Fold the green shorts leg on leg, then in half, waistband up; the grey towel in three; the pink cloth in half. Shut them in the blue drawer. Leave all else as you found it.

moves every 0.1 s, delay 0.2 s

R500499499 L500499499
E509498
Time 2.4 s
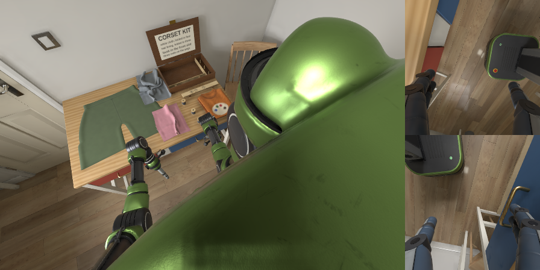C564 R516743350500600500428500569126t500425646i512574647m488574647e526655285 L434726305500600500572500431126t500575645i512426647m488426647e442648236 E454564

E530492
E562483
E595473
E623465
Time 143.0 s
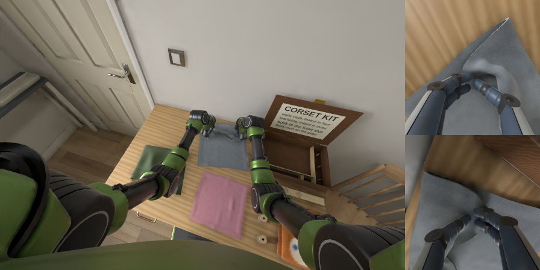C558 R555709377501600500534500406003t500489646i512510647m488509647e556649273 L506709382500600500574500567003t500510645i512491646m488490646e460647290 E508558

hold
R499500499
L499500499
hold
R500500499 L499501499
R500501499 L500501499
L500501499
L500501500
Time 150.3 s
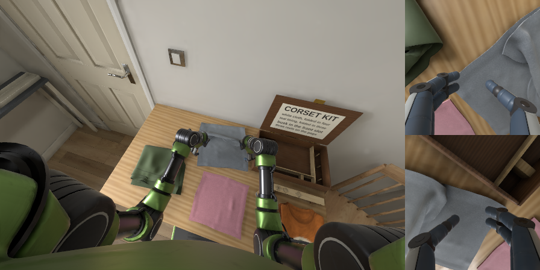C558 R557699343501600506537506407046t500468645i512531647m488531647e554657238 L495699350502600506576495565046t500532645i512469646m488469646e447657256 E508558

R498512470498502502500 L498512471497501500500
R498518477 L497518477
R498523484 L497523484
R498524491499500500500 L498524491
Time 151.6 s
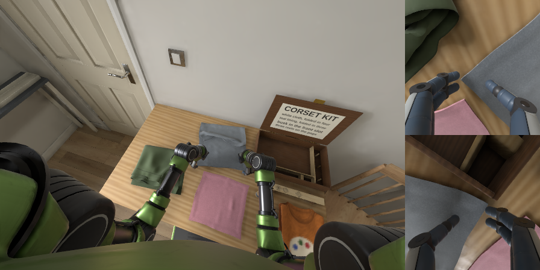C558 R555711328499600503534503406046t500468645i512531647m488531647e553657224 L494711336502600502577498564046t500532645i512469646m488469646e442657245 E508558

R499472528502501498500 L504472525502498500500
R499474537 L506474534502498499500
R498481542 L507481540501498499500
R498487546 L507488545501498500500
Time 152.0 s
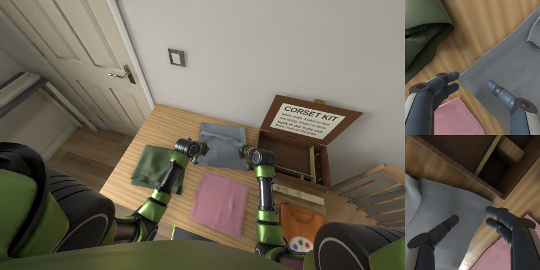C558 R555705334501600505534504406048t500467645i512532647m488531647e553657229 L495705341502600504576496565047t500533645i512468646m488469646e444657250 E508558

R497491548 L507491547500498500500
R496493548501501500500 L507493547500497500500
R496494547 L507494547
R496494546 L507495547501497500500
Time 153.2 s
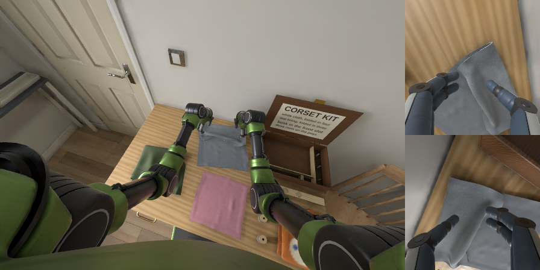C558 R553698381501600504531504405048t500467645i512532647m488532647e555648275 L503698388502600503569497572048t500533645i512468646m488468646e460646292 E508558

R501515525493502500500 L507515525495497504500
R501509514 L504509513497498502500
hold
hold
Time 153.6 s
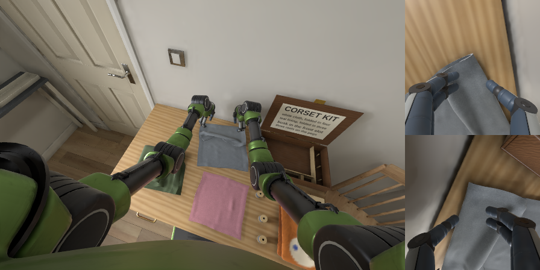C558 R553704393501600495528495404048t500467645i512532647m488532647e555638292 L506704401497600496566505575048t500533645i512468646m488468646e466634308 E508558

hold
hold
hold
R500501499 L500501500
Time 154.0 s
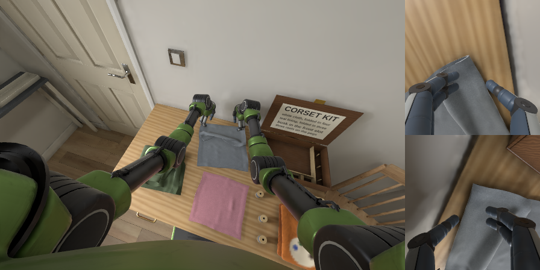C558 R553704395501600494528494404048t500467645i512532647m488532647e555636295 L506705402496600495565506575048t500533645i512468646m488468646e467631311 E508558

R499506499e500506502 L500507499e501504504
R499512498e500512502 L499512499e501511504
R499515498e500515503 L499515498e501515503
R500510499e500510503 L499510499e501509503
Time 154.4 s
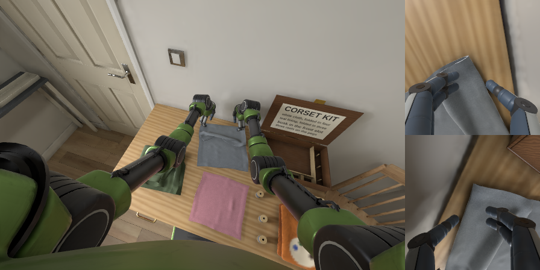C558 R553705395501600495528494404048t500467645i512532647m488532647e555636295 L506705402496600495565506575048t500533645i512468646m488468646e467631312 E508558

Le501503503
hold
hold
R502501497500501499500 L500501497
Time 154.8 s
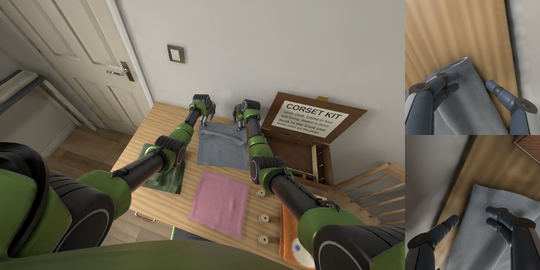C558 R553705395501600494528494404048t500467645i512532647m488532647e555636295 L506705402496600495565506575048t500533645i512468646m488468646e467631311 E508558

R504503495 L500503497
R505504495 L500503497
R504503495
hold
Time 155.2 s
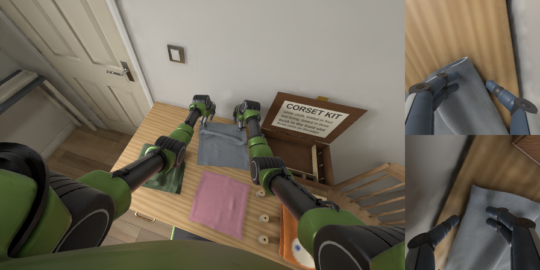C558 R554705394502600494527494404048t500467645i512532647m488532647e555636294 L506706402496600495565506575048t500533645i512468646m488468646e467631311 E508558

hold
hold
R500500499
R500501499 L499501498
R500502499 L499502498
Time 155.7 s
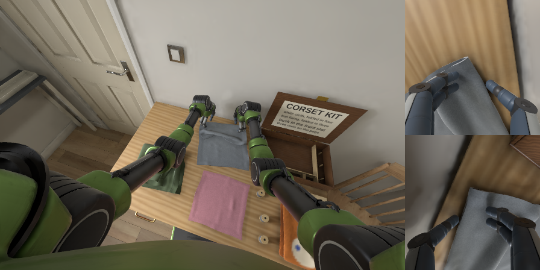C558 R555706393502600494527494404048t500467645i512532647m488532647e556637293 L506706402496600495565506575048t500533645i512468646m488468646e467631311 E508558

R500502498 L499503498
R500503498 L500503499
R500503499 L500503499
R500503499 L500504498
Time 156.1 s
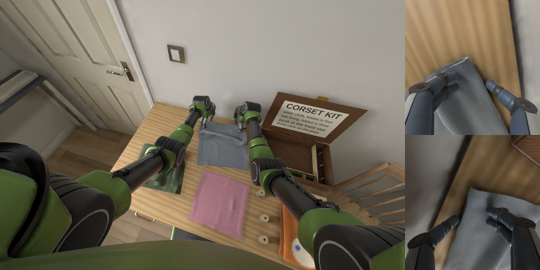C558 R555707393502600494527494404048t500467645i512532647m488532647e556637294 L506707402496600495565506575048t500533645i512468646m488468646e467631311 E508558

R500502499 L499504498
R500502499
R500502499m500501500
hold
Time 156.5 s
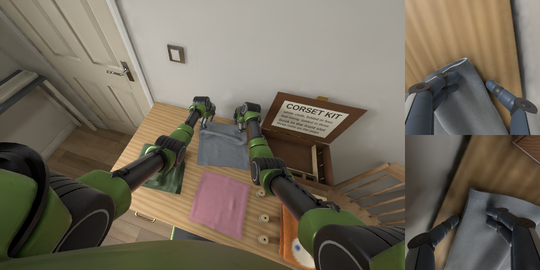C558 R555708393502600494527494404048t500467645i512532647m488532647e556636294 L506708402496600495565506575048t500533645i512468646m488468646e467631312 E508558

R500502499 L499502499500501500500i500499501m500499501
L500503499
R500502498
L499502498500500500500
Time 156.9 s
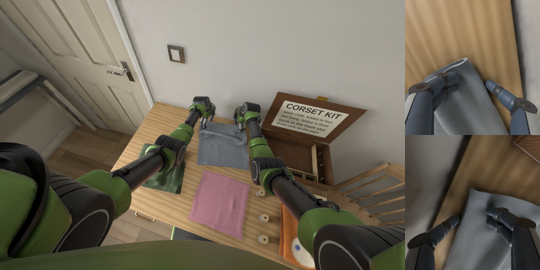C558 R555708394502600494527494404048t500467645i512532647m488532646e556636295 L506708402496600495566506575047t500533645i512468646m488469646e467631313 E508558

hold
Rm500501501
hold
Lm500498500
Rt500505500i500495500m500495500 Lt500495500i500505500m500505500
R500502497 L498503497
R501502496t500505500m500495500 L497502496t500495500
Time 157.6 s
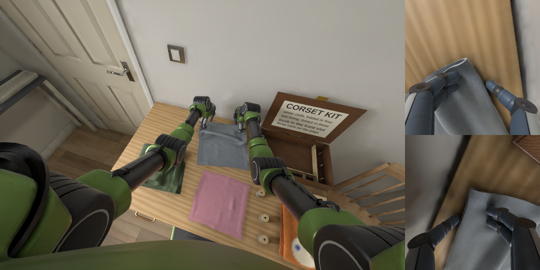C558 R555708394502600494527494404048t500467645i512532646m488532647e556636295 L506708402496600495566507575048t500533645i512468647m488469647e468630313 E508558

R501502496t500505500i500495500m500495500 L497502496t500495500i500505500m500505500
R501502496t500505500i500495500m500495500 L497502496t500495500i500505500m500505500
R501502495t500505500i500495500m500495500 L497502496t500495500i500505500m500505500
R501502495t500505500i500495500m500495500 L497503496t500495500i500505500m500505500
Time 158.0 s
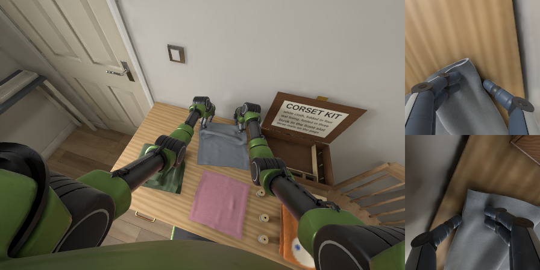C558 R556708393502600494527494404039t500472646i512528646m488528647e556637294 L506708402496600495566507575038t500528645i512472646m488472647e467631312 E508558

R501502495t500505500i500495500m500495500 L497503496t500495500i500505500m500505500
R501503495t500505500i500496500m500495500 L497502496t500495500m500505500
R501503496t500505500i500496500m500496500 L497502496t500495500i500504500
R501502496t500505500i500496500m500496500 L497503496t500495500i500504500m500504500
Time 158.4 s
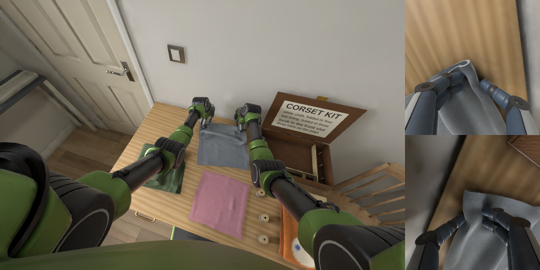C558 R556708392502600494527494404028t500478646i512524646m488523646e556638293 L505708401496600495566507575028t500522645i512476646m488477646e467632311 E508558

R501502495t500505500i500496501m500496501 L497503496t500495500m500504500
R501502495t500506500 L497502496t500495500i500504501m500504501
R501503495t500506499i500496500m500496500 L497502496t500494500m500504501
R501503495t500506500i500495500m500495500 L497503496t500494500i500503501m500504501
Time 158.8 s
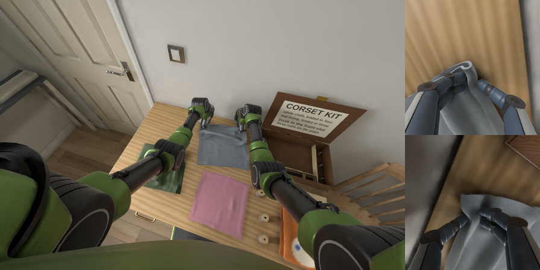C558 R556708391502600494527494404019t500483646i512520646m488520646e556639292 L504708400496600495566507575019t500517646i512480646m488481646e466634310 E508558

R501503495t500506500i500495500m500495500 L496503496t500494499i500504500m500505500
R501503494t500506500m500495500 L496503495t500493499i500505500m500506500
R501503494t500502499i500495500m500495500 L496503495t500498499m500506500
R501503495i500495500m500495500 Lt500498499i500504500m500506499
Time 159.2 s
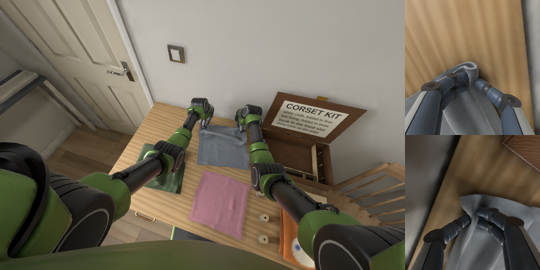C558 R556708390502600494527494404011t500488646i512516646m488515647e556640290 L504708399496600495566506575012t500513647i512484646m488484647e465635309 E508558

Rm500495500 Li500504500m500507499
R501503497i500495500m500495500 Li500504500m500507499
Ri500495500m500494500 L498503498i500504500m500502499
Ri500495500m500494500 Li500505500m500501499
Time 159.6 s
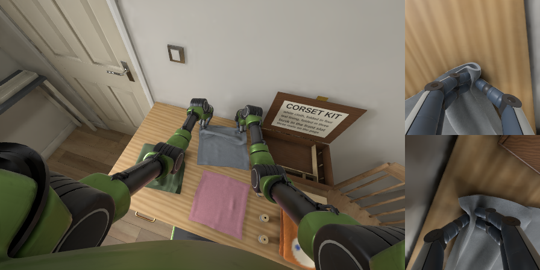C558 R557708389502600495527494404008t500487647i512512647m488511647e556640289 L503708398496600495566506575009t500514647i512489646m488488647e465636308 E508558

Ri500495500m500493499 Li500505500
Ri500494500m500498499 Li500505500
Ri500494500 Li500501500
Rt500507497i500496498m500494498 Lt500487494i500507496m500508497
Rt500517492i500489494m500487494 Lt500478489i500514493m500515494
Rt500525487i500483491m500480491 Lt500472484i500519490m500520491
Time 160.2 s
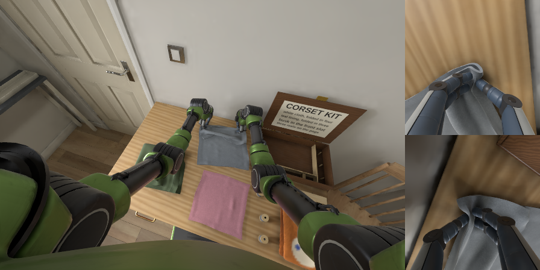C558 R557708389502600495527494404005t500486647i512507648m488509647e556641289 L503708398496600495566506575007t500515647i512492647m488489647e465636308 E508558

Rt500527485i500481490m500478489 Lt500475486m500516492
Ri500482491
hold
hold
hold
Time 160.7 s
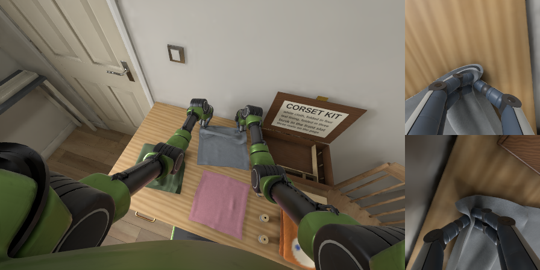C558 R557708389502600495527494404000t500489645i512505646m488507647e556641289 L503708398496600495566506575000t500511645i512494645m488494645e465636307 E508558

R500499497501499500500 L498498497501501500500
R500495495503498500500 L498494495503501499500
R499489492505497500500 L498488491505503498500
R499484489507496500500 L498482488507503498500
R498480487508496500500 L498477486507504498500
R498478487508496500500 L498476485507504498500
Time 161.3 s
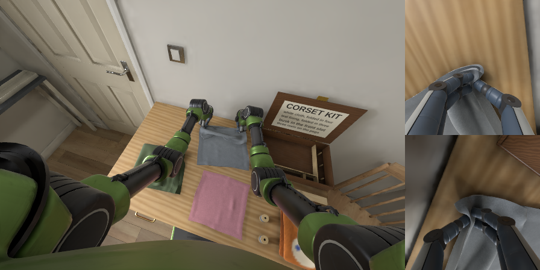C558 R556707387502600497528497404000t500489645i512505646m488506647e556642285 L503707397497600498567504574000t500510644i512494645m488494645e463639303 E508558

R498479487507496500500 L499476485507503498500
R498480487507497500500 L499478485507502498500
R498480486507498500500 L499478485507501498500
R498480485507499500500 L498479484506501499500
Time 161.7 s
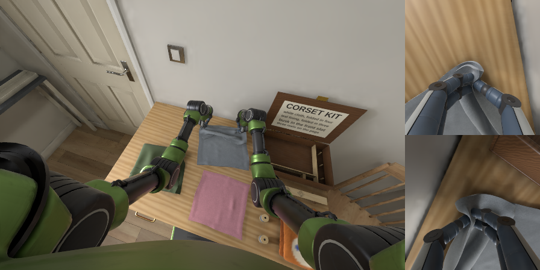C558 R556700384502600506533506406000t500489645i512505645m488506647e556647277 L502699393500600507570495571000t500510644i512494645m488494644e461645295 E508558

R498480484506500500500 L498479482506501499500
R497481483506500500500 L498480482506501499500
R497481482506500500500 L498480482506500499500
R497482481506499499500 L498481482506500499500
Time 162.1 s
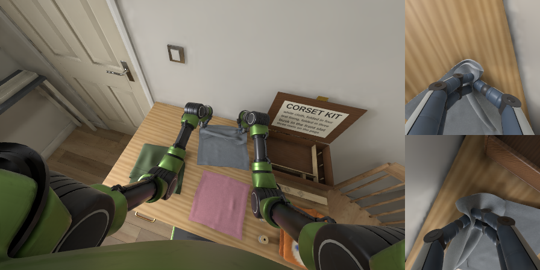C558 R555693379501599515534513407000t500489645i512505645m488506647e556651269 L502692388502599514571489570000t500510644i512494645m488494644e458649287 E508558

R498482481505499499500 L498482480505500499500
R498483481505500499500 L498482480505500499500
R498483480505500500500 L498482479505500500500
R498483480505500500500 L498483479505500500500
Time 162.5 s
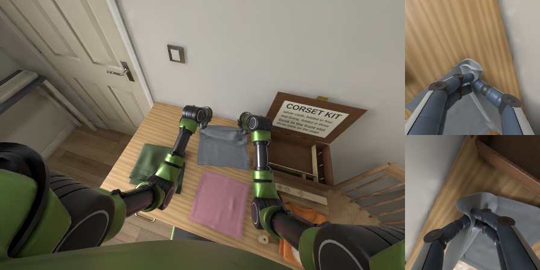C558 R554687374502598521535519408000t500490645i512505645m488506647e555654261 L501685382503598522571483568000t500510644i512494645m488494644e456652279 E508558

R498483479505500499500 L497484479505500500500
R498485479504500499500 L497485479504500500500
R498487481503501499500 L497487482503499500500
R499490486 L498490485502499500500
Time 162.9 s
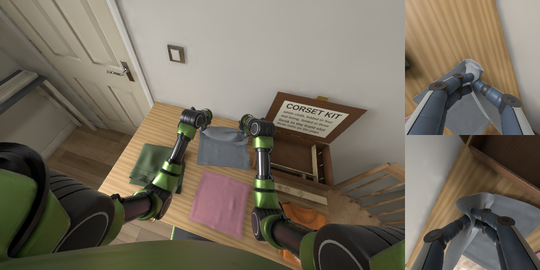C558 R554681367503596527535525410000t500490645i512505645m488505646e555656253 L501680375503596527571478567000t500510644i512494645m488494644e454654272 E508558

R499494491501500500500
R500497496501500500500
hold
hold
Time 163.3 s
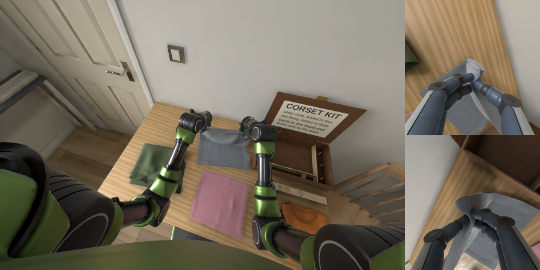C558 R553678363504595530535527410000t500490645i512505645m488505646e554656248 L500676371503595530570476567000t500510644i512494645m488494644e452656268 E508558

hold
hold
R500501502 L500501501
R500504505 L501504504
R500508509 L501508508501501500500
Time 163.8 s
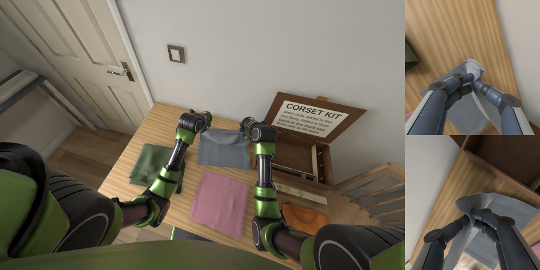C558 R553678362504595530535527410000t500490645i512505645m488505646e554656247 L500676370503595530570476567000t500510644i512494645m488495644e452656267 E508558

R501511511 L501512509
R500514508501500500500 L501516505502500500500
R500516502502500500500 L500517499502500500500
R499516493504500500500 L499517492504500500500
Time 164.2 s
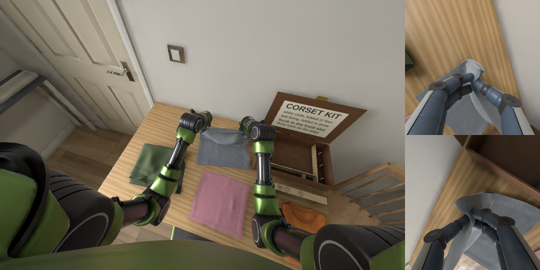C558 R554681365504595530535527410000t500490645i512505645m488505646e554656249 L500679373503595531571476567000t500510644i512494645m488494644e452655268 E508558

R499515487505500500500 L499515487505500500500
R498513484506500500500 L498514484506500499500
R498512483506500499500 L498514482506500499500
R498512483506500499500 L498513482506500499500
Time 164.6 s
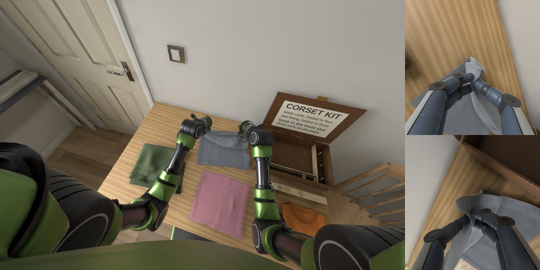C558 R553686364504594534535531411000t500490645i512505645m488505646e554657245 L500685371503594535570473566000t500510644i512494645m488495644e451656264 E508558

R498512483506500499500 L498512481506500499500
R498510483506500499500 L498511481506500499500
R498509482506500500500 L497510480505500500500
R498508482505500500500 L497509479505500500500
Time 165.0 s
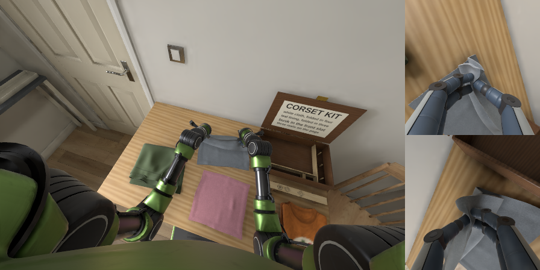C558 R553690359505591540535536414000t500490645i512505645m488505646e554657236 L500689365504591541570468564000t500510644i512494645m488495644e447657256 E508558

R498509481505500500500 L498509479505501500500
R498508482505500499500 L498509479505500499500
R498508482505500499500 L498509480505500499500
R498508482505500499500 L497509480505500499500
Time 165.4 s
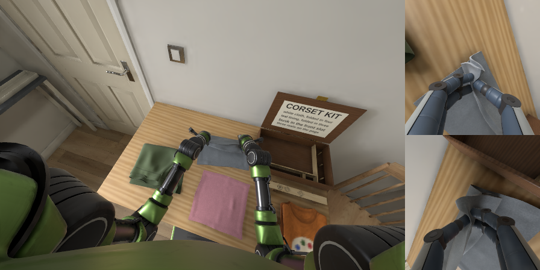C558 R552693353505589546535542416000t500490645i512504645m488505646e554657228 L499693359504588546570464561000t500510644i512494645m488495644e443657248 E508558

R498509481504500500500m500481490 L497510480504500499500
R498509481504500500500 L498510480504500500500i500517492
R498509482504500500500 L498510480504500500500
R498509482504500499500 L498510480504500500500
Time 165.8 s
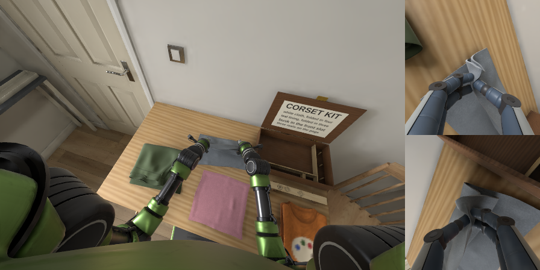C558 R552696347506586550535546418000t500490645i512504645m488505646e554656219 L498696353505586551570460560000t500510644i512494645m488495644e438656241 E508558

R498509481504500499500 L498510480504501499500
R498509481504500500500 L498510479
R498508481503500500500 L498509480503500499500
R498507484502500500500 L497507484503500500500
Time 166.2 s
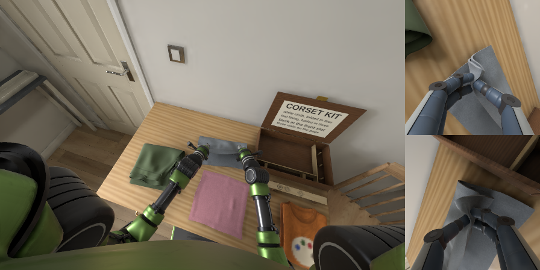C558 R551699342506584554535549420000t500490645i512504645m488505646e554654212 L498699347505584554570458558000t500510644i512495645m488495644e433655236 E508558

R499505488502500500500 L497506488502501500500
R499503492 L498503493
hold
hold
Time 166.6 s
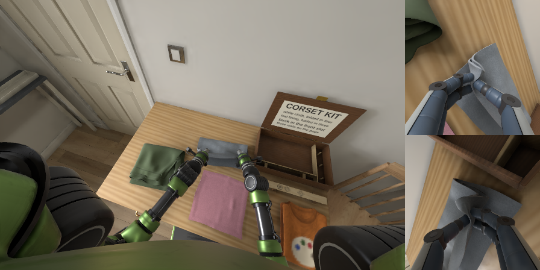C558 R551702337506582557535551422000t500490645i512504645m488505646e554652206 L497702341506582557570456556000t500510644i512495645m488495644e429654232 E508558

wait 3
R500500499500499499500 L500500497501501501500
R500501498 L501501495501502502500
R500501498501498499500 L501502493501504504500
R500501497501498498500 L501501492501506505500
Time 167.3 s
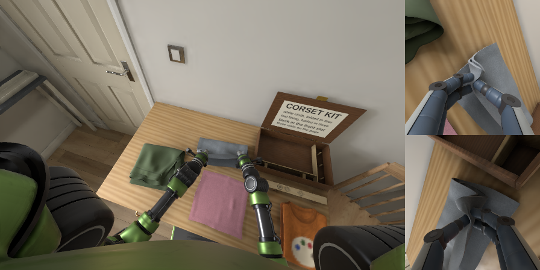C558 R551702336506582557536551422000t500490645i512504645m488505646e554652205 L497702341507582557570456555000t500510644i512495645m488495644e429654231 E508558

R500501496501497498500 L500501491501508506500
R499502496501497498500 L500501491501508506500
R499502496501497498500 L500502491501509506500
R499502496 L500502491502508506500
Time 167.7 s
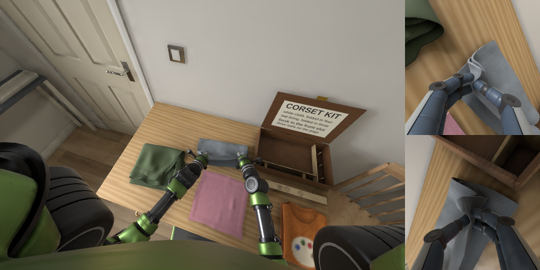C558 R551703335506582558538551423000t500490645i512504645m488505646e554652205 L497703338506581558576459551000t500510644i512495645m488495644e428653230 E508558

R500501497500498498500 L500502492501507505500
R500501497 L500501494501506504500
L500500496
R500500499
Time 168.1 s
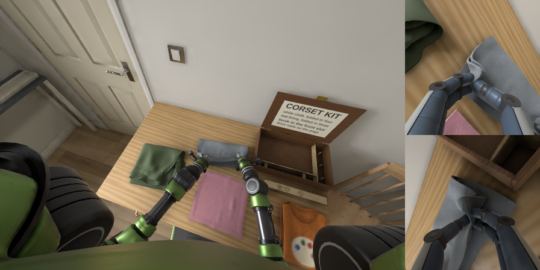C558 R550703334506581558542551425000t500490645i512504645m488505646e554652204 L497703336505581559583464542000t500509644i512494645m488495644e426652229 E508558

hold
hold
hold
hold
L500500500
